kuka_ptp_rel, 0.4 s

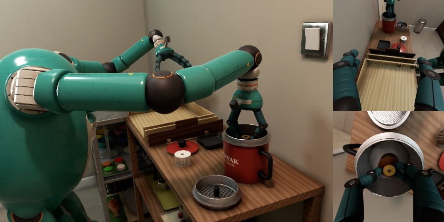R joints 87 52 -58 64 83 -97 -95, 600 -278 128, 0 0 -100, -56 83 0, 28, tips 0 -23 145, 12 23 147, -12 22 146. L joints 59 61 -10 87 -67 88 -135, 520 216 272, 12 -82 -56, -99 -16 2, 126, tips 0 75 145, 12 -74 147, -12 -74 147. Torso joints 467. Camera 188 -981 479, 22 93 -31, 96 -25 -7

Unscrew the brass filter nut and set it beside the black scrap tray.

R: PTP_REL {A1 -0.20, A2 0.20, A3 1.01, A4 0.94, A5 -0.55, A6 -0.78, A7 48.64}
R: GRIP(29.2)
R: SET_middle({middle_x 0.0, middle_y 0.8, middle_z 1.1})
L: PTP_REL {A1 0.18, A2 0.17, A3 0.17, A4 0.20, A5 0.09, A6 0.03, A7 0.19}
SET_torso({t1 -1.0})
